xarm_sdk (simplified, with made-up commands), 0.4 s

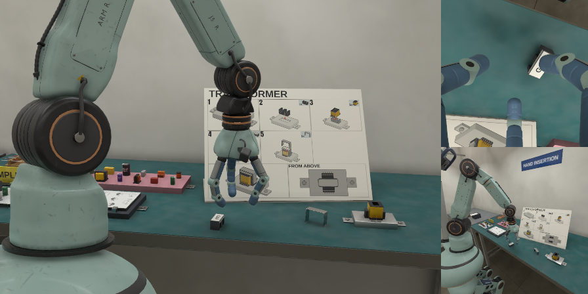R 234 -255 70, 1 -1 -100, 26 96 -1, 59, tips 0 -38 146, 32 19 147, -33 19 147. Base. Camera -743 -314 412, 97 9 -23, 10 -100 1
arm.set_servo_cartesian([234.2, -255.2, 69.9, -179.6, 0.6, 164.7])
arm.set_gripper_position(352)
arm.move_thumb(0.0, -37.5, 146.2)
arm.move_index(32.0, 18.6, 146.5)
arm.move_middle(-32.8, 18.8, 146.7)
base.move(0.0, 0.0, 0.0)

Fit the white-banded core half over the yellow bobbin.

arm.set_servo_cartesian([230.1, -234.9, 54.7, -180.1, 0.2, 170.2])
arm.set_gripper_position(353)
arm.move_thumb(0.0, -37.6, 146.2)
arm.move_index(32.1, 18.6, 146.5)
arm.move_middle(-32.9, 18.7, 146.6)
